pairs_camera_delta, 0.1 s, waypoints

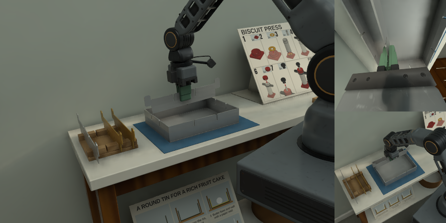R 56 -50 970, 11 93 35, 44 27 -86, 1. Base. Camera 374, -8 -94 -34

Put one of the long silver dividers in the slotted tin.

position x=+2 y=+10 z=+3 rotation rx=+0.1 ry=+0.9 rz=+0.4 grip=-1 | base forward=+0 left=+0 turn_left=+0.0
